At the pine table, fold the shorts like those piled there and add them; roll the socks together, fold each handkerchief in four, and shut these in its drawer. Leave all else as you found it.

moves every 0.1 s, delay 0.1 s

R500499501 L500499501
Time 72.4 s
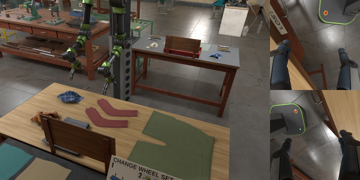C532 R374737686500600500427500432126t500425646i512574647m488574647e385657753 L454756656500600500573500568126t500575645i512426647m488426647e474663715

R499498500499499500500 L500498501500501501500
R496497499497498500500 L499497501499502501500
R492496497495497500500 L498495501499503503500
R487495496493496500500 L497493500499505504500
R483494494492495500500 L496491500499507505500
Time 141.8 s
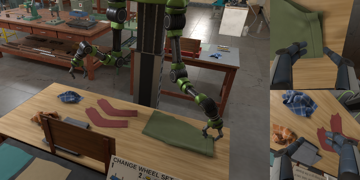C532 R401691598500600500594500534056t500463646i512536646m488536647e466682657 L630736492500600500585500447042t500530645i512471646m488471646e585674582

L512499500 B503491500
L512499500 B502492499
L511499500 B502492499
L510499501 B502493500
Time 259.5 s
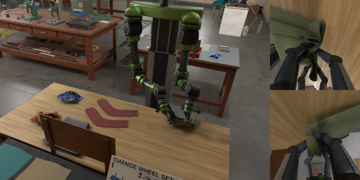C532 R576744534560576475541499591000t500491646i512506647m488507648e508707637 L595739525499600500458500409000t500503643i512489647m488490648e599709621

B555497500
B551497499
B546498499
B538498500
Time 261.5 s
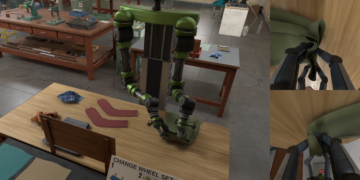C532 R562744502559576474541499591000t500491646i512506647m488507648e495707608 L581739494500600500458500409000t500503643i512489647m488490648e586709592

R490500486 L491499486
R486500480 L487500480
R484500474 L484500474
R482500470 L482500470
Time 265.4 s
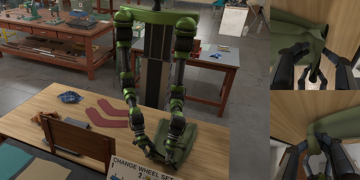C532 R537745461559576474541499591000t500491646i512506647m488507648e494692576 L559741451500600500458500409029t500523645i512478646m488478646e580702552

L511502496
L511502496
L510502496
L511502496
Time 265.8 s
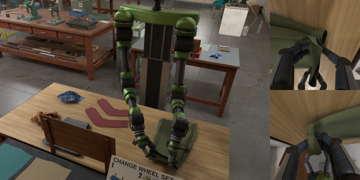C532 R537745461559576474541499591000t500491646i512506647m488507648e494692576 L562742450499600500458500409029t500523645i512478646m488478646e581701550

L511502496
L511502496
L511501496
L511501496
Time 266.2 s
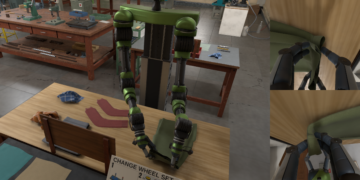C532 R537745461559576474541499591000t500491646i512506647m488507648e494692576 L566743448499600500458500409029t500523645i512478646m488478646e583701549

L511501496
L511502496
L511502496
L511502496
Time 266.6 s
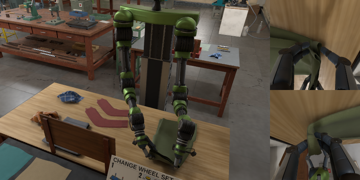C532 R537745461559576474541499591000t500491646i512506647m488507648e494692576 L571744446499600500458500409029t500523645i512478646m488478646e584700548

L510502496
L509501496
L508500497
L507500498
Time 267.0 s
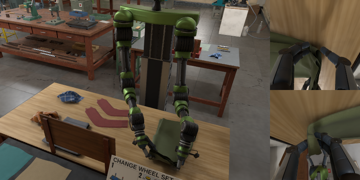C532 R537745461559576474541499591000t500491646i512506647m488507648e494692576 L574745444499600500458500409029t500523645i512478646m488478646e585699546

L505500498
L503500499
hold
hold
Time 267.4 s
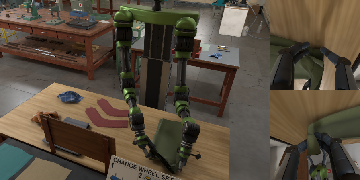C532 R537745461559576474541499591000t500491646i512506647m488507648e494692576 L576746443500600500458500409029t500523645i512478646m488478646e585699545

hold
hold
hold
hold
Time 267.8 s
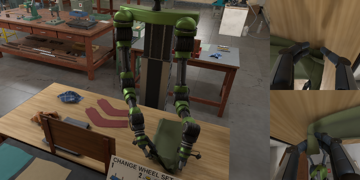C532 R537745461559576474541499591000t500491646i512506647m488507648e494692576 L576746443500600500458500409029t500523645i512478646m488478646e585699545

hold
hold
hold
hold
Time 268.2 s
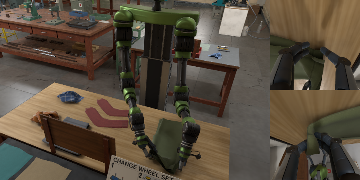C532 R537745461559576474541499591000t500491646i512506647m488507648e494692576 L576746443500600500458500409029t500523645i512478646m488478646e585699546

L502494504t500506500i500494500m500494500
L506489507t500515500i500485500m500485500
L512481512t500522500i500478500m500478500
L517475517500499500500t500526500i500474500m500473500
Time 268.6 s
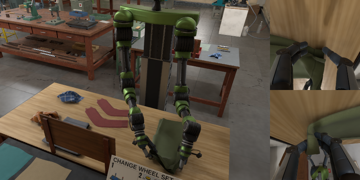C532 R537745461559576474541499591000t500491646i512506647m488507648e494692576 L577743445500600500458500409053t500536646i512465646m488466647e586700547

L523470522t500523500i500477500m500476500
L527470527500498500500
L530473531i500492500
L531478535500498499500
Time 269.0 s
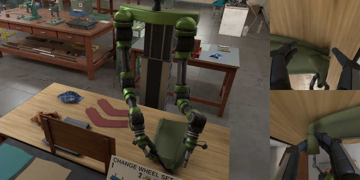C532 R537745461560576474541499591000t500491646i512506647m488507648e494692576 L586733453499600499459499409098t500558646i512443647m488443647e589702553

L531482537
L530485540501498499500
L528487542
L527489544501499500500
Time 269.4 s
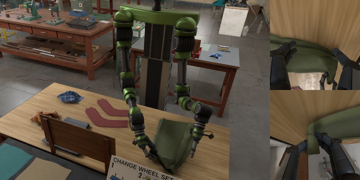C532 R537745461560576474541499591000t500491646i512506647m488507648e494692576 L597728466500600499461499408100t500559646i512442647m488442647e591705562

L525491545501499500500
L524492545
L521494543500499500500
L519496539500499500500
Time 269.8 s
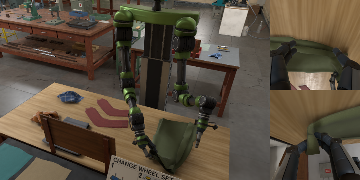C532 R537745461560576474541499591000t500491646i512506647m488507648e494692576 L606725481500600499462499407100t500559646i512442647m488442647e591708572

L515498532
L510499523501499500500
L505499514
hold
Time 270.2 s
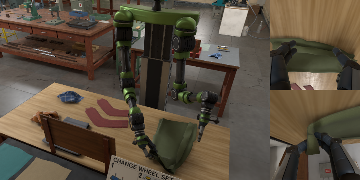C532 R537745461559576474541499591000t500491646i512506647m488507648e494692576 L611725490499600500463499407100t500559646i512442647m488442647e590709578

hold
L500499501
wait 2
Lt500480500i500497502m500497502
Lt500478500
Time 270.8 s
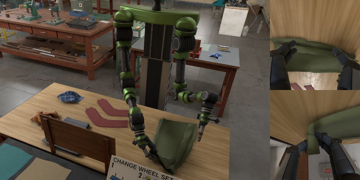C532 R537745461559576474541499591000t500491646i512506647m488507648e494692576 L611725490500600500463500407099t500558646i512442647m488442647e590709578

Li500496501m500496501
Li500493500m500494500
Li500493499m500493499
Li500493499m500493499
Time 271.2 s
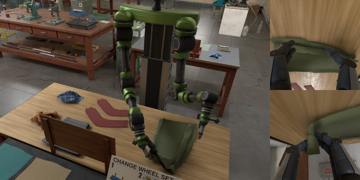C532 R537745461559576474541499591000t500491646i512506647m488507648e494692576 L611725490500600500463500407085t500537646i512435648m488435648e590709578

Li500493499m500493499
Li500494499m500494499
hold
hold
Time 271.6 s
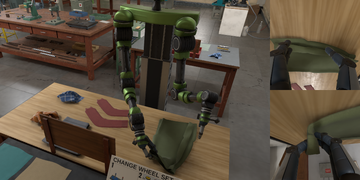C532 R537745461559576474541499591000t500491646i512506647m488507648e494692576 L611725490500600500463500407094t500537646i512426647m488427647e590709578

L495499499500501499500
L489499496500503499500
L481500490501505499500
L474500486501507500500
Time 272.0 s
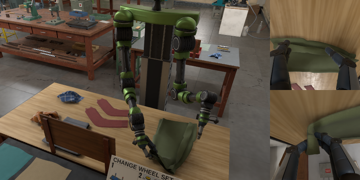C532 R537745461559576474541499591000t500491646i512506647m488507648e494692576 L608725489501600500461501408094t500537646i512426647m488426647e590709577

L467502481501510499500
L462503478501511499500
L459505475501513499500
L459507474502513499500
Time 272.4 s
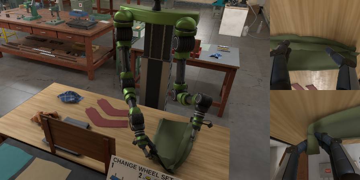C532 R537745461559576474541499591000t500491646i512506647m488507648e494692576 L596726481502600502449503414094t500537646i512426647m488426647e590708572

L460508473502514499500
L461510473502514499500
L462511472502515499500
L463513471502515499500
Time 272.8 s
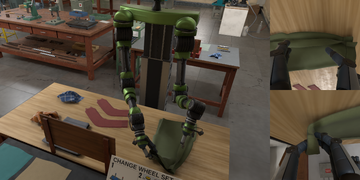C532 R537745461559576474541499591000t500491646i512506647m488507648e494692576 L582730471505600505435507424094t500537646i512426647m488426647e588706562

L464514470501516500500
L466516469500516500500
L470519469499516500500
L473523471499516500500
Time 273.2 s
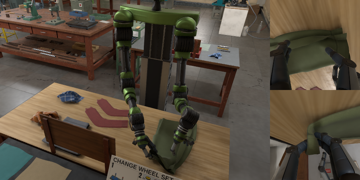C532 R537745461559576474541499591000t500491646i512506647m488507648e494692576 L570736460506600505422508438094t500537646i512426647m488426647e585702552

L480526478499515500500
L487527485499513501500
L494523493500508501500
L498518498
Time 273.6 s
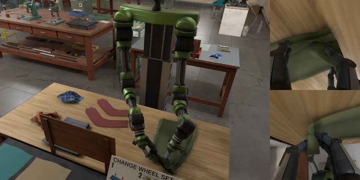C532 R537745461559576474541499591000t500491646i512506647m488507648e494692576 L565745454507600504413508451094t500537646i512426647m488426647e583699546

L501511500
L504505500499500500500
L507502499
L510501498
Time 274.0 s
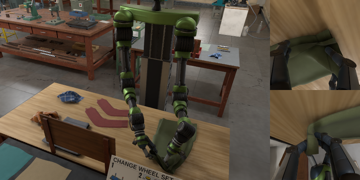C532 R537745461559576474541499591000t500491646i512506647m488507648e494692576 L566748453507600504413508452094t500537646i512426647m488426647e583699546

L513501497
L516501498
L517501503
L518502509499499499500
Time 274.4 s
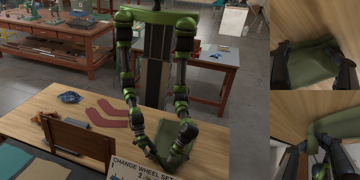C532 R537745461559576474541499591000t500491646i512506647m488507648e494692576 L571749452507600504413508452094t500537646i512426647m488426647e585699545

L518502515499499498500
L518501518499499497500
L517500519498498497500
L516500520498498497500
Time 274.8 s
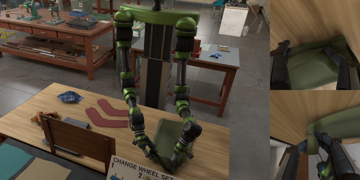C532 R537745461559576474541499591000t500491646i512506647m488507648e494692576 L578750457509600502414509450094t500537646i512426647m488426647e587702551

L516500520
L516500521499499497500
L515499521499499497500
L514499522498499497500
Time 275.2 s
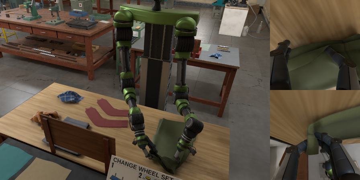C532 R537745461559576474541499591000t500491646i512506647m488507648e494692576 L583750464512599501415511449094t500537646i512426647m488426647e588705558

L514499522498499497500
L514499522498499497500
L513499522499499497500
L513499522499499497500
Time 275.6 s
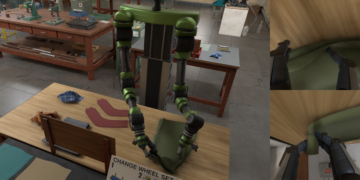C532 R537745461559576474541499591000t500491646i512506647m488507648e494692576 L589750471515599498416512447094t500537646i512426647m488426647e588707567

L513499523498499497500
L513499523498498497500
L513499523498498497500
L512499523498498497500
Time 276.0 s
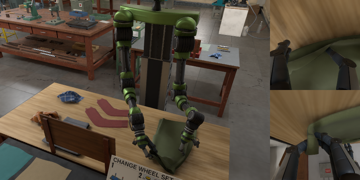C532 R537745461559576474541499591000t500491646i512506647m488507648e494692576 L593750478518598496417513445094t500537646i512426647m488426647e588708575

L512499523498498497500
L511499523498498497500
L510499521498498497500
L509499519499499497500
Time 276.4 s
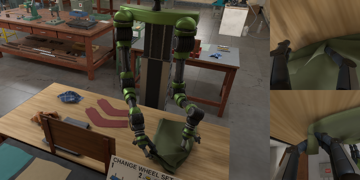C532 R537745461560576474541499591000t500491646i512506647m488507648e494692576 L598750486522597494419515443095t500538646i512426647m488426647e587709583

L508499517499499497500
L507499514
L505500511499499498500
L504500508
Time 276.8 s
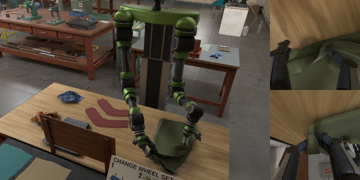C532 R538745461560576475541499591000t500491646i512506647m488507648e495692576 L600750490524597493420516442099t500542646i512426647m488426647e587710588

L503500506
hold
hold
hold
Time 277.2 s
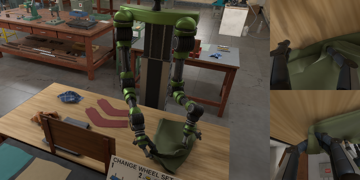C532 R538745461560576475541499591000t500492646i512506647m488507648e495692576 L601750491524597493420516442100t500543646i512426647m488426647e586710589

hold
hold
hold
hold
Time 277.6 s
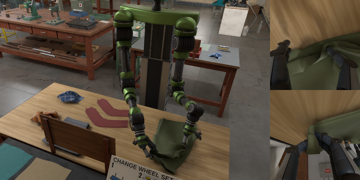C532 R538745461560576475541499591000t500492646i512506647m488507648e495692576 L601750491524597493420516442100t500543646i512426647m488426647e586710589

hold
hold
hold
hold
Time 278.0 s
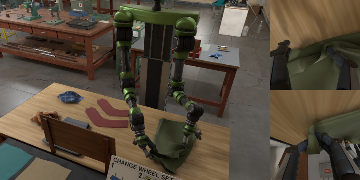C532 R538745461560576475541499591000t500492646i512506647m488507648e495692576 L601750491524597493420516442100t500543646i512426647m488426647e586710589

hold
hold
hold
hold
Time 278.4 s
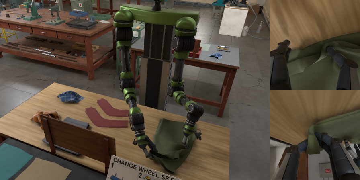C532 R538745461560576475541499591000t500492646i512506647m488507648e495692576 L601750491524597493420516442100t500543646i512426647m488426647e586710589

hold
hold
hold
hold
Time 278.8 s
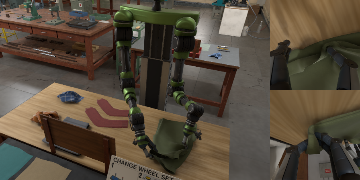C532 R538745461560576475541499591000t500492646i512506647m488507648e495692576 L601750491524597493420516442100t500543646i512426647m488426647e586710589

hold
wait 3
L500499497
L501496492501499500500
L504492484502497502500
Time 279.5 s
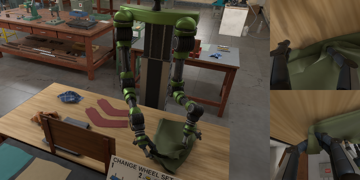C532 R538745461560576475541499591000t500492646i512506647m488507648e495692576 L601749491524597493420516442100t500543646i512426647m488426647e587710588

L507488478502494504500
L509484476502490506500
L510479476502487507500
L508476479501484508500
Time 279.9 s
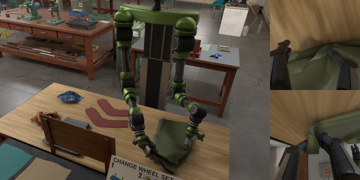C532 R538745461560576475541499591000t500492646i512506647m488507648e495692576 L603746484519598497424513436099t500542646i512426647m488426647e589709578

L506474482500483508500
L505473485499482508500
L504472487499482508500
L503472489498483508500
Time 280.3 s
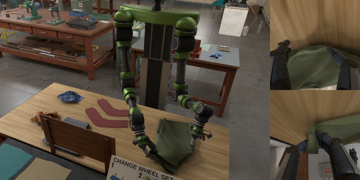C532 R538745461560576474541499591000t500492646i512507647m488507648e495692576 L604737477510600500437506423100t500543646i512426647m488426647e591708570

L501472491498484507500
L499477495499487506500
L498482498499490505500
L499489499500494503500
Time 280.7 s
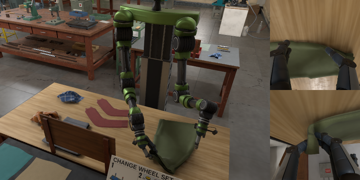C532 R537745461559576474541499591000t500492646i512506647m488507648e494692576 L605729474502600500452501412094t500537646i512426647m488426647e592707567

L499494500
L499498501500499500500
hold
hold
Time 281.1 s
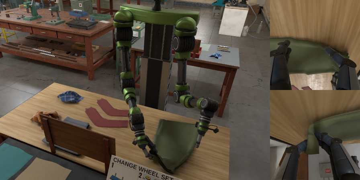C532 R537745461559576474541499591000t500492646i512506647m488507648e494692576 L605727474500600500455500411094t500537646i512426647m488426647e592707566

hold
hold
R500497501 L498499497t500507500i500503500m500502500
R500496502 L495499491i500511500m500511500
R500494502 L491499483i500511500m500512500
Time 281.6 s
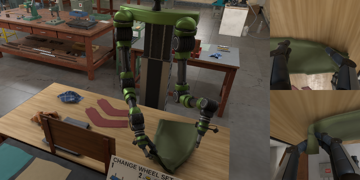C532 R537745461559576474541499591000t500492646i512506647m488507648e494692576 L604727473500600500455500411095t500540646i512428647m488428647e592706565

R500492503 L487500477500499500500i500510500m500511500
R500490503 L484502472i500510500m500511500
R500489504 L482504468i500510500m500511500
R500489504 L481505466499499500500i500510500m500511500
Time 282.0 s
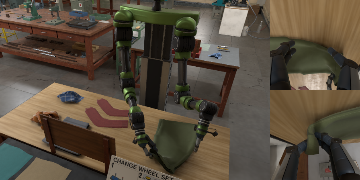C532 R538742462559576474541499591000t500492646i512506647m488507648e494693577 L600728465500600500456500410084t500544646i512442647m488443647e592704558

R500488503 L481506466i500510500m500511500
R500488503 L480507466499498500500i500510500m500504500
R500487503 L481509466t500492499i500503500m500504500
R500488504 L481512467t500501500i500501500
